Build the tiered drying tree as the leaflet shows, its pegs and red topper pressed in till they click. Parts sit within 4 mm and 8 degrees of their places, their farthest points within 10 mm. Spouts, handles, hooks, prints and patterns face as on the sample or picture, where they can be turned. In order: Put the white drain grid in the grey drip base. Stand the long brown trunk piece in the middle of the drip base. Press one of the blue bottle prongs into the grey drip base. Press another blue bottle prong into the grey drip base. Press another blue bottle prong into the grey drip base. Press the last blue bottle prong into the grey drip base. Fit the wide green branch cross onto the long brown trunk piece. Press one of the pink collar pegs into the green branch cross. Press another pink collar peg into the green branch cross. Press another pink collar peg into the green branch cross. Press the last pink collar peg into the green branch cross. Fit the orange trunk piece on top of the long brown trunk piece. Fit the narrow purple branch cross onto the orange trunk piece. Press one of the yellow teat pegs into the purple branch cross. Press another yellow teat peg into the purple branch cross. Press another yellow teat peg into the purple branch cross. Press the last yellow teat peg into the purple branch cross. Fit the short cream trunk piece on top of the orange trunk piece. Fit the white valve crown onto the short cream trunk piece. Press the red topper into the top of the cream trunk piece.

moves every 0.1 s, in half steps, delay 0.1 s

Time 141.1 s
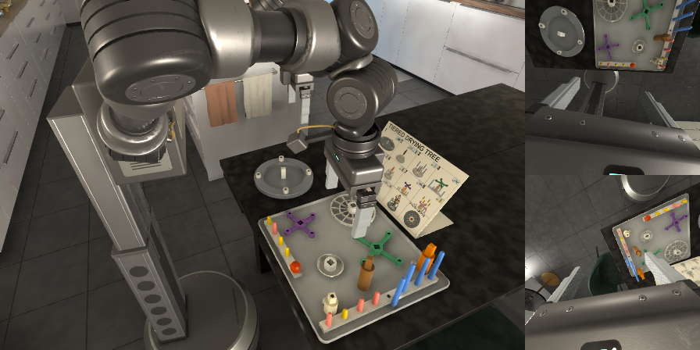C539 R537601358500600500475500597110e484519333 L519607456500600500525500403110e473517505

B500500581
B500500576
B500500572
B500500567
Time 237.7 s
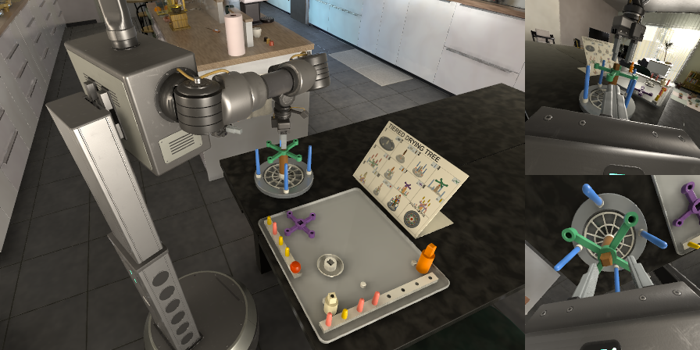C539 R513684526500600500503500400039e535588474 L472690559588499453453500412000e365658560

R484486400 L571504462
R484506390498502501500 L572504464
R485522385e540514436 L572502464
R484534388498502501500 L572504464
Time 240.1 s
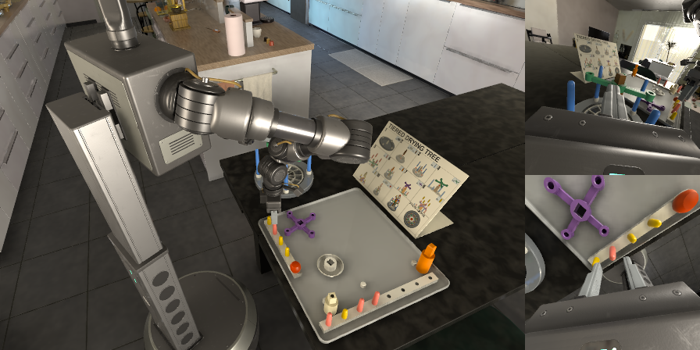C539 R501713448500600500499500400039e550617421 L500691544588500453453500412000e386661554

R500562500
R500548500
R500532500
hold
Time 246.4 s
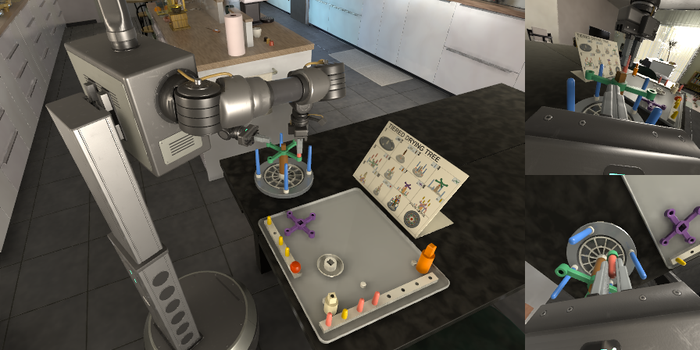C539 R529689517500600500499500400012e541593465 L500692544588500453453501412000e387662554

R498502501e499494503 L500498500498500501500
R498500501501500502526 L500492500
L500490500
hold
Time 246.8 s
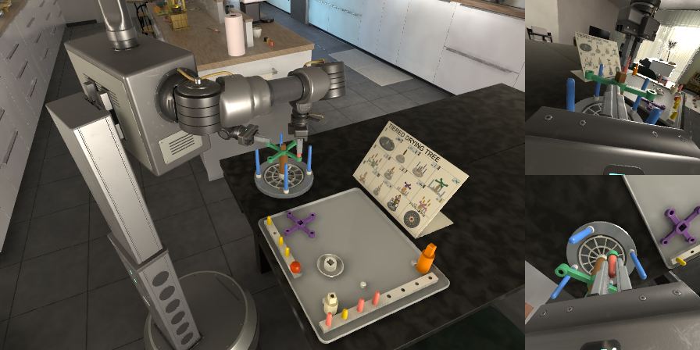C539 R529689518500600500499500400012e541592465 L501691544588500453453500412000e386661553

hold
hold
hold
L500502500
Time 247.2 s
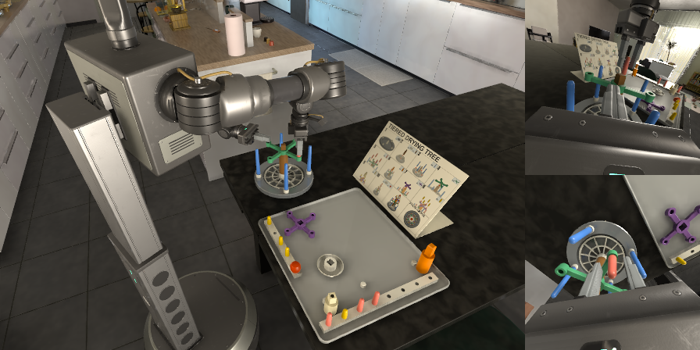C539 R529689518499600500499500400038e541592465 L500691544588500453453500412000e386661553

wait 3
R500476500 L480500510
R501450497 L461500521
R507416495e513430490 L438502532
R512398488e515412483 L430504536e465498510
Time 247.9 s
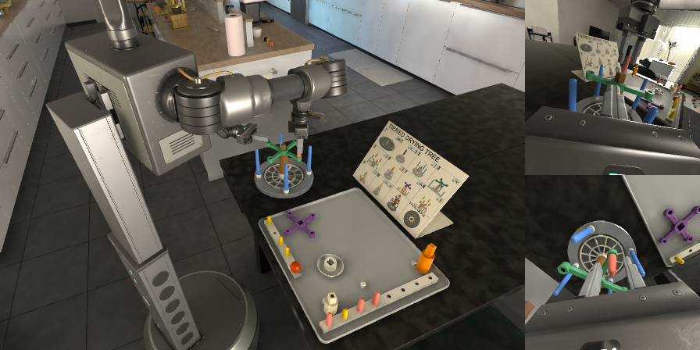C539 R529685517499600500499500400038e542589464 L497691546588501453453500412000e383661554

R524394479499500503500e518408471 L427512537e447494518
R532408467e517412463 L435522531
R548428454e520430450 L459538521
R558442448500500504500e526448437 L490548506
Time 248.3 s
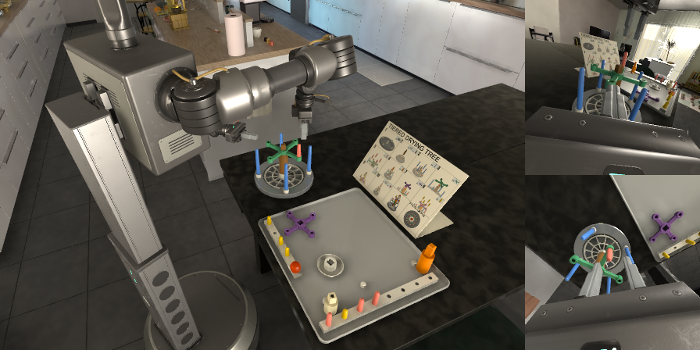C539 R534665513499600500499500400038e546569457 L483694553588500453453500412000e373660558

R573464435e530472427 L525550487
R582482427500500506500 L553544471
R588502420500500506500 L570528464
R591514417500500506500 L573516461
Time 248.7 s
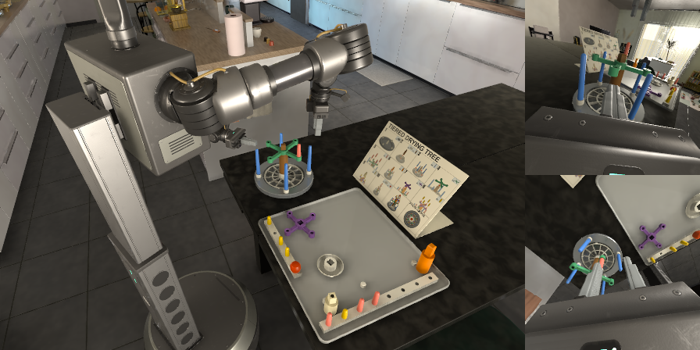C539 R547658501496600500499500400038e552566442 L488703551588500453453500412000e385660557

R591526417498500505500 L564506467
R587534418500500504500 L549502473
R583540413500500504500 L528502484
R577540409500500504500 L513500495
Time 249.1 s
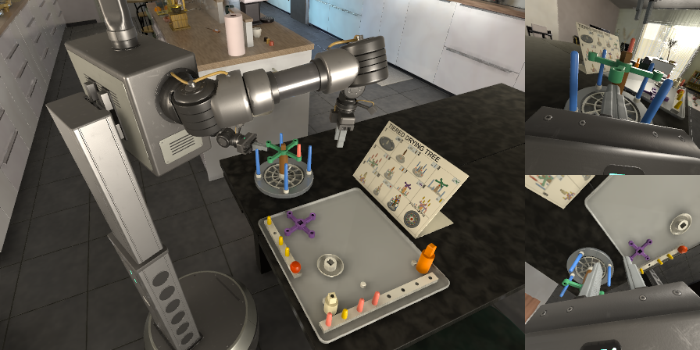C539 R564663485492600500499500400038e556570429 L499704545588500453453500412000e394660554

R570542404500500504500
R562542400500500504500 L500498500
R553544393500500504500
R546542392500500504500
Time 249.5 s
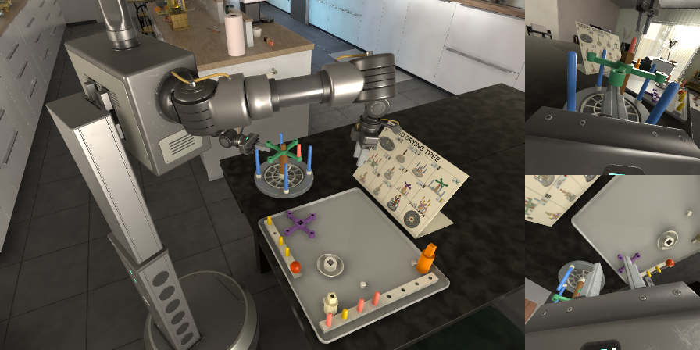C539 R577671467488599500499500400038e558575417 L500704545588500453453500412000e395660553

R534542388500500504500
R526544385500500504500
R516542383500500506500
R506542380500500506500
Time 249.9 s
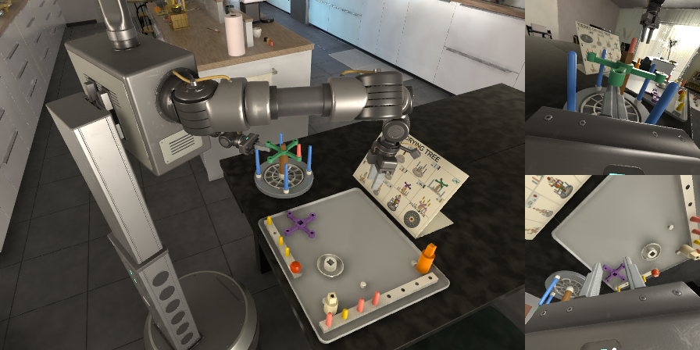C539 R583678449485599500499500400038e558579408 L500704545588500453453500412000e395660553

R498540380500500506500e488526420
R489540379500500504500e486530415
R483540381500500504500
R477538382500500504500
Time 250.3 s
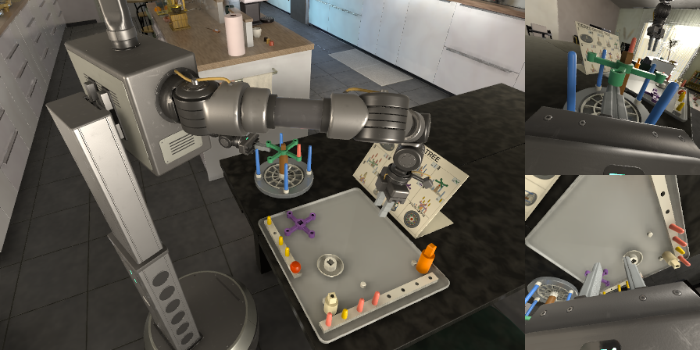C539 R583687423481598500499500400038e555585389 L500704545588500453453500412000e394660553

R475538383500500504500e475522424
R473538383500500504500
R472540382500500504500
R476542384500500504500
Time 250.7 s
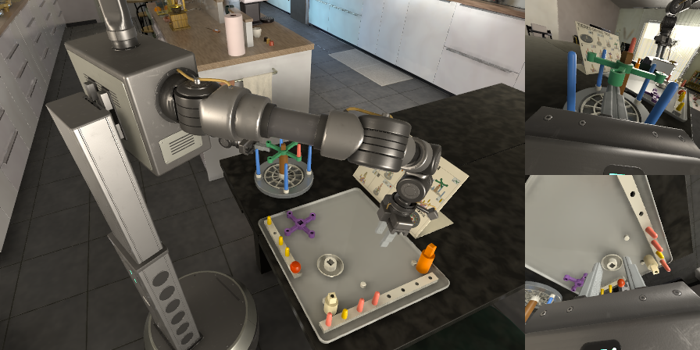C539 R579693404478598500499500400038e551588378 L500704545588500453453500412000e395659553

R476548391500500504500
R479554403500500504500
R483556429
R491550458
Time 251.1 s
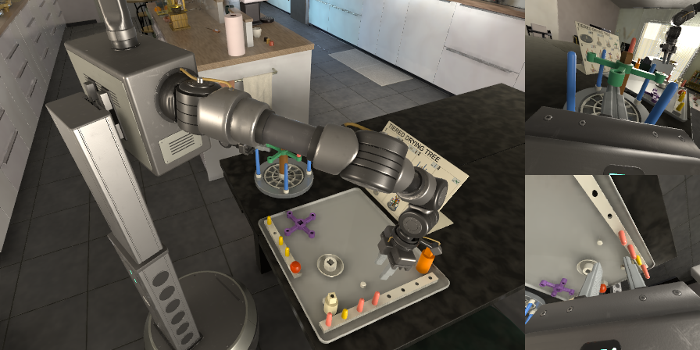C539 R574702383475597500499500400038e547592370 L500704545588500453453500412000e395659553

R496532484500500500500
R498514496
hold
hold
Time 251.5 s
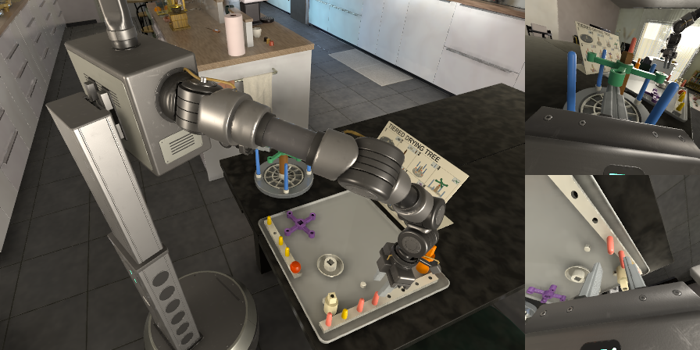C539 R573709377474597500499500400038e547596371 L500704545588500453453500412000e395659553

hold
R500520500
R500544500
R500562500
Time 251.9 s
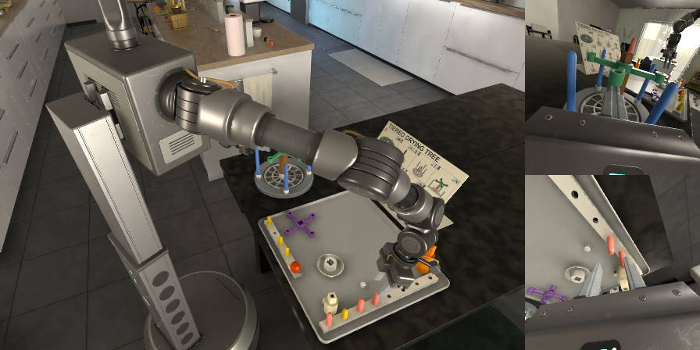C539 R573711377475597501499500400038e547598373 L500704545588500453453500412000e395659553

R500564500
R500556500
R498542501500500500500
R500522500
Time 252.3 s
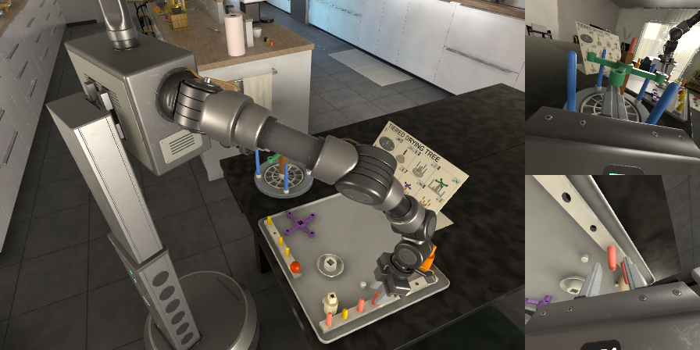C539 R573723377474597500499500400038e548607379 L500704545588500453453500412000e395659553

hold
hold
R500500500500500500461
hold
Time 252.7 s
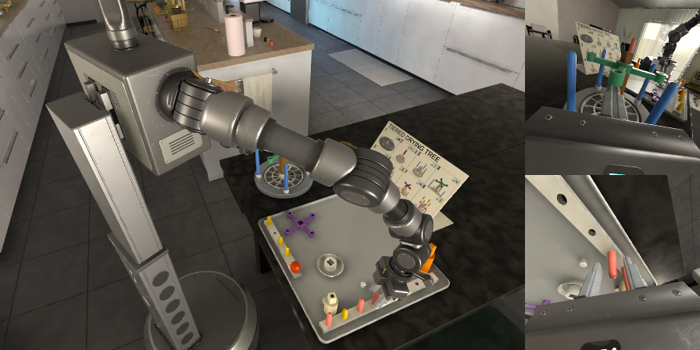C539 R573725377474597500499500400038e547609380 L500704545588500453453500412000e395659553

hold
hold
hold
hold
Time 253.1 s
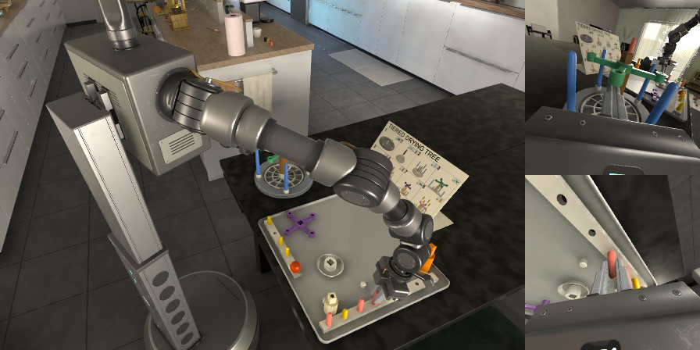C539 R573725377474597500499500400012e547609380 L500704545588500453453500412000e395659553

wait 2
R498476501
R496450506
R488426524
R479420548
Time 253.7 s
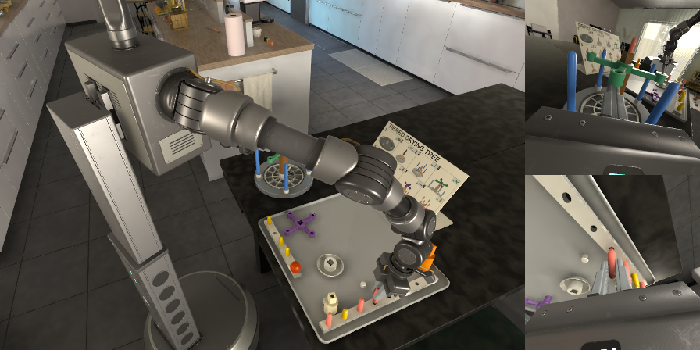C539 R573719378474597500499500400012e548605377 L500704545588500453453500412000e395659553

R466424575
R457434594
R451448607
R451456611
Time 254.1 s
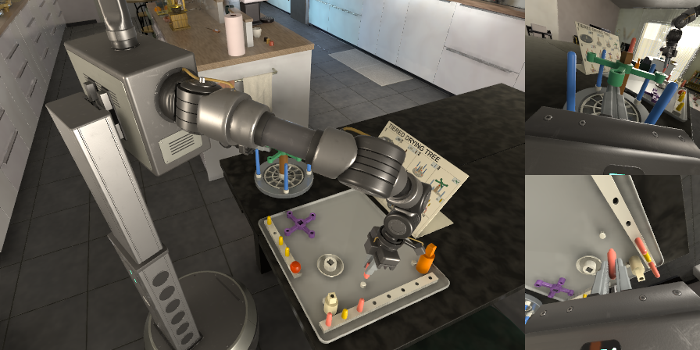C539 R565704395475597500499500400012e547593370 L500704545588500453453500412000e395659553

R449464612
R448468615
R447472617
R447474617
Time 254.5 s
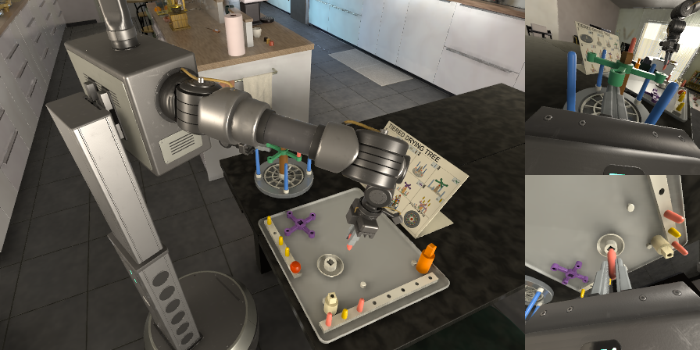C539 R557699414474597500499500400012e549592373 L500704545588500453453500412000e395659553

R446474616
R446474616e524502572
R447474617e524502583
R447474617e522500588
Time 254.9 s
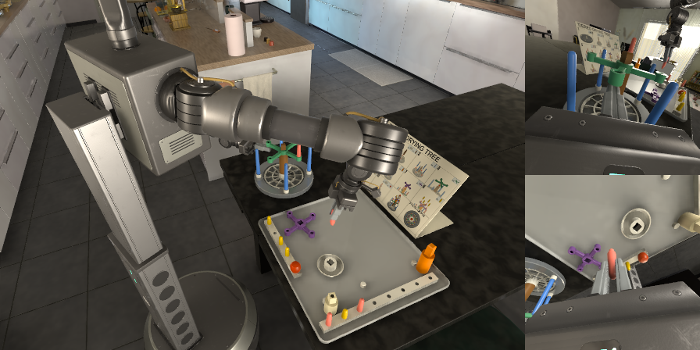C539 R546693438474597500499500400012e554592388 L500704545588500453453500412000e395659553

R448474615e518502590
R446474616e514502596
R448472615e510502602
R447472617e504500604
